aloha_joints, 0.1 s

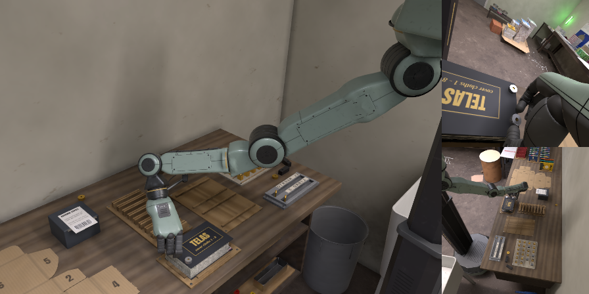R joints -50 48 33 33 -98 -117, 379 511 50, 0 0 -100, -97 23 0, 15, tips 22 32 128, 23 81 131, 8 53 89, -13 49 79. Torso joints 756. Base. Camera -426 928 899, 71 -51 -48, -57 -82 3
[-0.870, 0.834, 0.578, 0.574, -1.716, -2.041, 0.13, 0.022, 0.032, 0.128, 0.023, 0.081, 0.131, 0.008, 0.053, 0.089, -0.013, 0.049, 0.079, 0.756, 0.000, 0.000, 0.000]

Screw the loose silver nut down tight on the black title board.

[-0.870, 0.833, 0.580, 0.574, -1.716, -2.039, 0.09, 0.023, 0.036, 0.129, 0.024, 0.076, 0.131, 0.008, 0.052, 0.089, -0.013, 0.049, 0.079, 0.756, 0.000, 0.000, 0.000]
